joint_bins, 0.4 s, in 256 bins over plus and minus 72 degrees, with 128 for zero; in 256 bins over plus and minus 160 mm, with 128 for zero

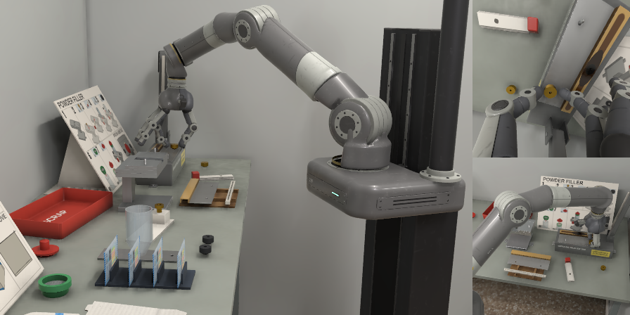R joints 58 51 -15 60 -8 83 -95, 362 -644 100, 5 0 -100, 100 -4 5, 30, tips 0 -28 175, 30 111 168, 0 25 178, -30 111 167. Torso joints 691. Base. Camera 818 1273 493, -32 -92 -22, -94 33 2

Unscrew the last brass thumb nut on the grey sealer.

121 128 117 132 136 124 175 35 128 131 128 128 134 124 128 123 127 128 134 124 128 128 128 128
